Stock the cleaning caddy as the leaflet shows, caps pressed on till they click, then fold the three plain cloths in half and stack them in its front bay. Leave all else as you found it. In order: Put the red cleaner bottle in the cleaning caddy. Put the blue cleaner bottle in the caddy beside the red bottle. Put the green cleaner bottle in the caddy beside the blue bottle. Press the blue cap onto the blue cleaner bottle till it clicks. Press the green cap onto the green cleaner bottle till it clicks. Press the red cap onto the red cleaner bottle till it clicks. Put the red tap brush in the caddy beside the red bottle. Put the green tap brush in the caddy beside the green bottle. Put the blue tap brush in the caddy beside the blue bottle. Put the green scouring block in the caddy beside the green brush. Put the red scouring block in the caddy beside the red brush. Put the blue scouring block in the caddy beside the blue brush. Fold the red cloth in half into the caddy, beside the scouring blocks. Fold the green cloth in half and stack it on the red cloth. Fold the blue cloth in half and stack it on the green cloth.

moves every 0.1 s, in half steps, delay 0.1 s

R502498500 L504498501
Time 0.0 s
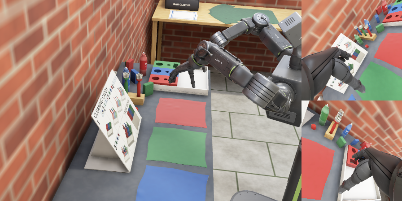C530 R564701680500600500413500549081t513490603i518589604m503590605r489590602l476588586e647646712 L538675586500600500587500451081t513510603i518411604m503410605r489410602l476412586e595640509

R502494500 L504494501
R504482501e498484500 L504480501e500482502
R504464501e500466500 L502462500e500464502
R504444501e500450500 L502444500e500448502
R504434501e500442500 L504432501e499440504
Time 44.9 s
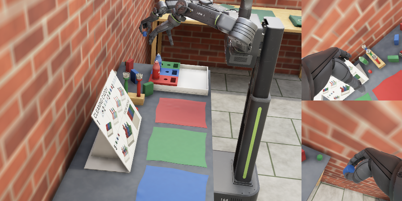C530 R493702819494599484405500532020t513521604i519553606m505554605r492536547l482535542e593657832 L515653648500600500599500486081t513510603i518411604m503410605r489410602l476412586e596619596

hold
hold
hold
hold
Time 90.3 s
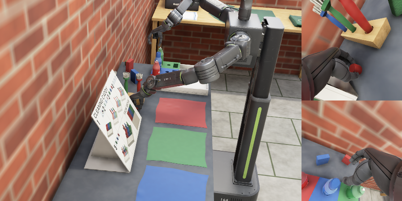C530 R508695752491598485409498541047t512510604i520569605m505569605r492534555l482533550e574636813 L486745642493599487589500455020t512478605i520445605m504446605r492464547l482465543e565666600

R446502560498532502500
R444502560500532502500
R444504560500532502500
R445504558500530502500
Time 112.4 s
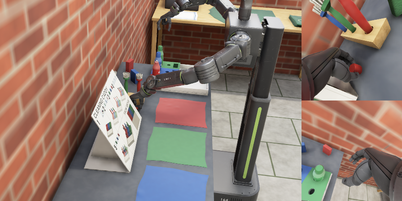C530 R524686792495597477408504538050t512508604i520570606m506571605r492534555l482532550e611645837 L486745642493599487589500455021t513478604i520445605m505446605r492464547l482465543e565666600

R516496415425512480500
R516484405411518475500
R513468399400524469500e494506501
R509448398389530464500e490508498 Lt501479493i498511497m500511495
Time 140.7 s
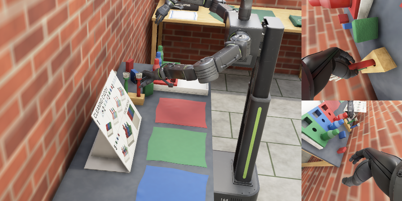C530 R516682819462591519455500411050t512508604i520570606m506571605r492534555l482532550e613657839 L490724670424559471535500406020t515470605i519437607m503437607r490427602l477425591e564667601

Lt501488497i500504500m500505500
L502498500t500488496i499504500m500505499
Lt500488496i499504500m501505499
Lt499488496i499505499m501506498
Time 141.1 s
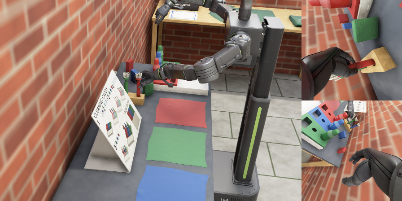C530 R516682818462591519455500411050t512508604i520570606m506571605r492534555l482532550e613657839 L490724670424559471535500406015t514468605i519439607m502441607r490427602l477424591e564667601

L502498498502498500500
L508496491508498502500t499488496l500501501
L512494482513500505500
L512488482513500505500
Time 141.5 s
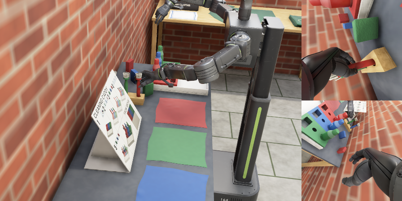C530 R516682819462591519455500411050t512508604i520570606m506571605r492534555l482532550e613657839 L490724669424559472536502407015t513468605i519440607m503441607r490427602l477424591e565667600

L509482488
L504472493
L500466498502500500500t497497498e503480495
L500460498e503476495
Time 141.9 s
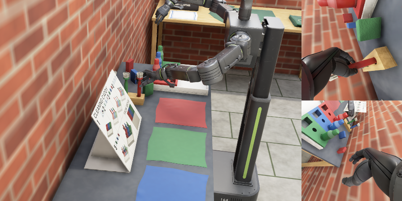C530 R516682819462591519455500411050t512508604i520570606m506571605r492534555l482532550e613657839 L491721667423559475536507407015t514467605i519440607m503441607r490427602l477425592e568667598

L502456498t496497498
L502452498t497492497
L502452498t497487496
L502456498
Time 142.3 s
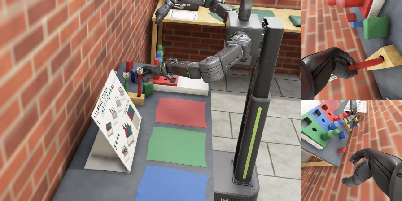C530 R516682819462591519455500411050t512508604i520570606m506571605r492534555l482532550e613657839 L491714667423559475536507407015t511470605i519442606m503443606r490427602l477425592e569663597

L502462498
L502474498
hold
hold
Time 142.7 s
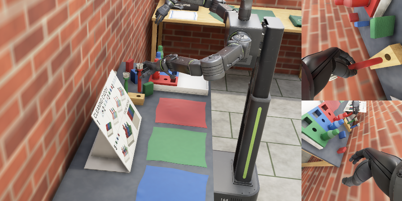C530 R516682819462591519455500411050t512508604i520570606m506571605r492534555l482532550e613657839 L491709667423559475536507407015t511469605i519441606m503442606r490427602l477425592e570661596

hold
L502498500
hold
L504496501
L512488502
L523478507
L540464513
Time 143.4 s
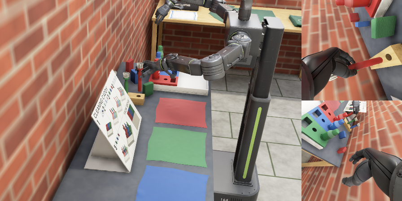C530 R516682819462591519455500411050t512508604i520570606m506571605r492534555l482532550e613657839 L491708668423559475536507407015t511469605i519441606m503442606r490427602l477425592e570660596

L553456519
L562454527500504500500
L564460536500510500500
L564472544500518500500
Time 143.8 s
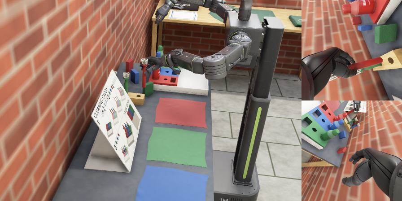C530 R516682819462591519455500411050t512508604i520570606m506571605r492534555l482532550e613657839 L498702670423559475535507407015t511469605i519441606m503442606r490427602l477425592e572659594

L563484552500524500500
L561494558500528502500e493496503
L561500560500532502500e488494510
L560502562502532500500
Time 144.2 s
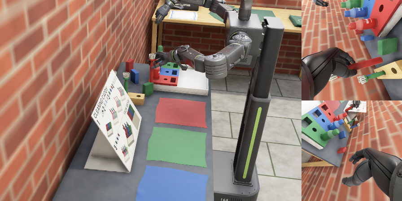C530 R516682819462591519455500411050t512508604i520570606m506571605r492534555l482532550e613657839 L508699679421559484525507403015t511469605i519441606m503442606r490427602l477425592e573658594

L560502564502532500500
L560504564502532500500
L558504563500532500500
L552504562500532500500
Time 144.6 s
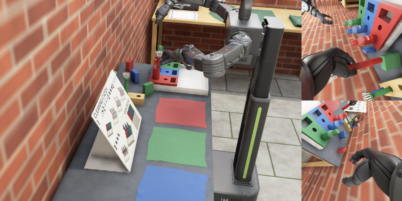C530 R516682819462591519455500411050t512508604i520570606m506571605r492534555l482532550e613657839 L517699689419558498508508401015t511469605i519441606m503442606r490427602l477425592e570658596

L547506565500532500500
L541508568500526500500
L538512573e438504552
L531514576
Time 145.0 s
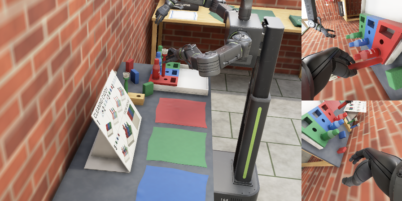C530 R516682819462591519455500411050t512508604i520571606m506571605r492534555l482532550e613657839 L524700700419558511492507401015t511469605i519441606m503442606r490427602l477425592e565659600

L524520579502504500500
L516530567
L512540552
L508542528
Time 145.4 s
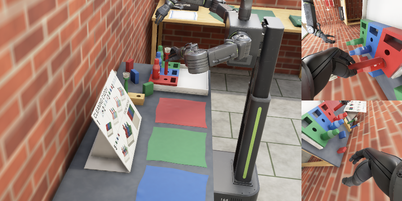C530 R516683819462591519455500411050t512508604i520570606m506571605r492534555l482532550e613657839 L528704712420558514488507401015t511469605i519441606m503442606r490427602l477425592e554661610

L505536513
L503524503
hold
hold
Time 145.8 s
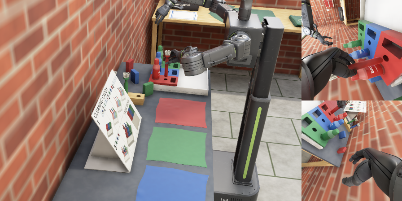C530 R516682819462591519455500411050t512508604i520570606m506571605r492534555l482532550e613657839 L528710716420558514488508401015t511469605i519441606m503442606r490427602l477425592e551666615

hold
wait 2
L500504498
L500508498
L500512498498500500500
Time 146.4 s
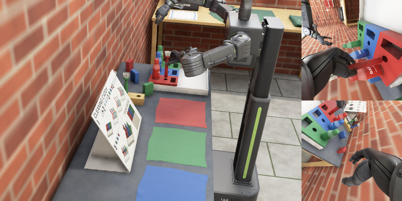C530 R516682819462591519455500411050t512508604i520570606m506571605r492534555l482532550e613657839 L528710716420558514488508401015t511469605i519441606m503442606r490427602l477425592e551667615

L500514498
L502514498
L502514498
L502512498
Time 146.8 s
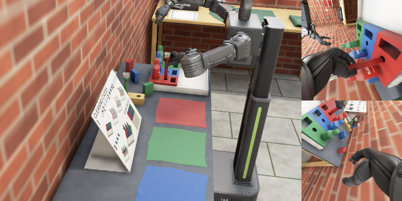C530 R516682819462591519455500411050t512508604i520571606m506571605r492534555l482532550e613657839 L528713716420558514488507401015t511469605i519441606m503442606r490427602l477425592e551668615

L502512498
L502514498
L502514498
L500514498
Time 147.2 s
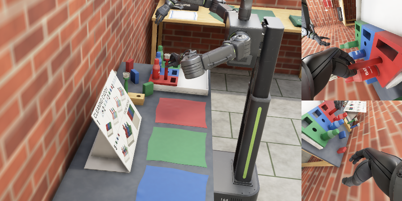C530 R516682819462591519455500411050t512508604i520571606m506571605r492534555l482532550e613657839 L528715716420558514488507401015t511469605i519441606m503442606r490427602l477425592e551670615

L500514498
L500514498
L502514498
L502512498
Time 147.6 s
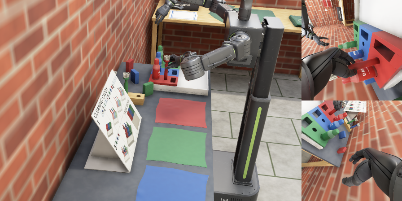C530 R516682819462591519455500411050t512508604i520570606m506571605r492534555l482532550e613657839 L528717716420558514488507401015t511469605i519441606m503442606r490427602l477425592e551672615

L502512498
L502512498e499506504
L502514498e497502503
L502514498
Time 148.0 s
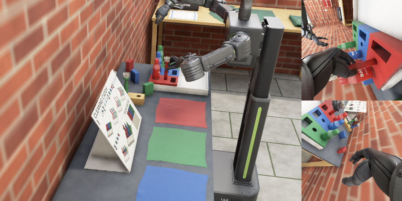C530 R516682819462591519455500411050t512508604i520571606m506571605r492534555l482532550e613657839 L528719716420558514488507401015t511469605i519441606m503442606r490427602l477425592e551673616

L502514498
L502514498
L502514498
L502514498
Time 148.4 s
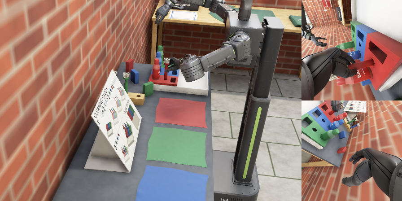C530 R516682819462591519455500411050t512508604i520570606m506571605r492534555l482532550e613657839 L528722716420558514488507401015t511469605i519441606m503442606r490427602l477425592e551674616

L500510498
hold
hold
hold
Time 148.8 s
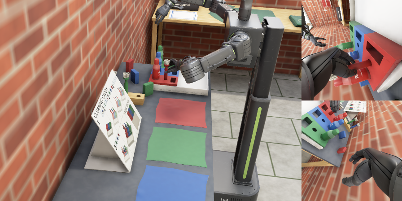C530 R516682819462591519455500411050t512508604i520570606m506571605r492534555l482532550e613657839 L528724716420558514488507401015t511469605i519441606m503442606r490427602l477425592e552675616

hold
hold
L501500496
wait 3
Lt499496499i500503500m500504499
Lt500499500i500501500m500501500
Lt500501500i500499500m500499500r500499500l500499500
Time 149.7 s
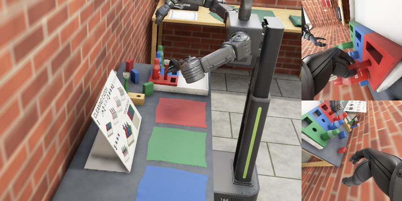C530 R516682819462591519455500411050t512508604i520571606m506571605r492534555l482532550e613657839 L528724716420558514488507401015t510469605i519441606m503441606r490427602l477425592e552675616

Li500498500m500498500r500498500
Lt500501500i500498500m500498500r500497500l500498499
L502500498t500502500i500497500m500497500r500497500l500497499
Lt500507499i500495499m500495499r500494500l500494498
Lt501515499i500492499m500491499r500489500l499490496
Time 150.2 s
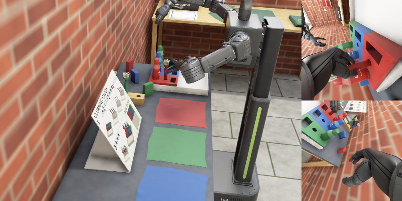C530 R516682819462591519455500411050t512508604i520570606m506571605r492534555l482532550e613657839 L528724716420558514488507401021t510472605i519438607m503438607r489424602l477424591e552675616

Lt502519499i499489499m501487499l500492496
Lt502521500i499486500m501484500r500492500l500494497
Lt501517500i499487500m501486500r500495499l500495497
Li500493500m500493500
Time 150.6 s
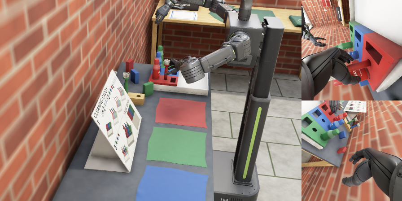C530 R516682819462591519455500411050t512508604i520570606m506571605r492534555l482532550e613657839 L528724716420558514488507401056t512492605i518424606m503423606r489412603l477416588e552675616

Li500499500m500499500l499497498
Lm500503500
hold
hold
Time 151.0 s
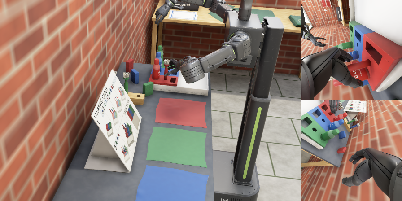C530 R516682819462591519455500411050t512508604i520571606m506571605r492534555l482532550e613657839 L528724716420558514488507401066t512500605i518421606m504420606r489410602l477415587e552675616

hold
L506486501
L511472506r500501500l499498499
L511450506r500502500l499499500
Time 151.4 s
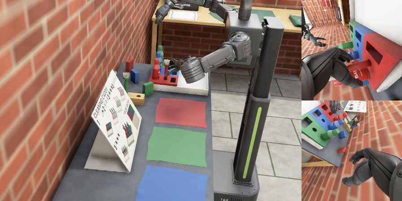C530 R516682819462591519455500411050t512508604i520571606m506571605r492534555l482532550e613657839 L528723716420558514488507401066t512500604i518421606m504421606r489410602l477415587e552675616

L509434506r500503500
L504422501r500504500l500502501
L502416498r500504500l500503501
L501414496r500505500l500503502e495432493
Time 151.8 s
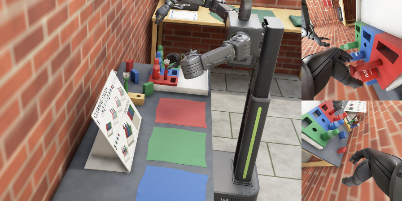C530 R516682819462591519455500411050t512508604i520570606m506571605r492534555l482532550e613657839 L529713717420558514488507401066t512500604i518421606m504421606r489414602l476415587e550670617

L499414496r500505500l500503502
L492418488500498502500r500505500
L484426480500494502500l500503502
L470446467498486500500l500502501
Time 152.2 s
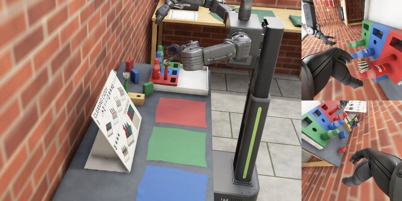C530 R516682819462591519455500411050t512508604i520570606m506571605r492534555l482532550e613657839 L529700716420558513488507401066t512500604i518421606m504421606r489420602l477419589e550660615

L459468454498480500500
L448484446496476499500
L445492443496474499500
L443494441496474501500
